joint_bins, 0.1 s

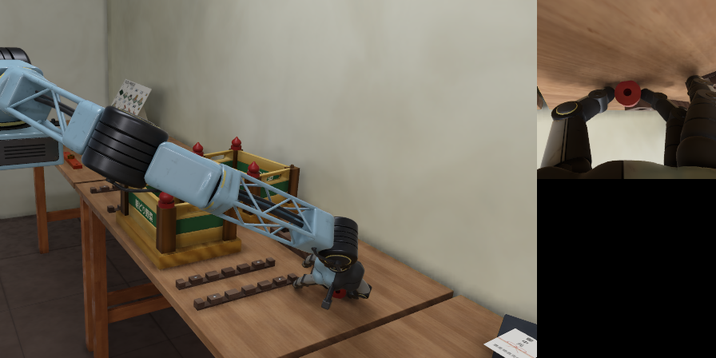R joints 79 94 63 66 -35 46 -161, 730 -503 25, 52 42 -74, -52 85 11, 41, tips 0 -31 174, 30 104 172, 0 33 178, -30 104 171. Torso joints 666. Base. Camera -97 -1284 648, 57 77 -30, 82 -57 7

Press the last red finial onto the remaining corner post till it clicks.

128 128 128 128 128 128 128 88 128 127 129 128 131 125 128 128 128 128 128 128 128 128 128 128
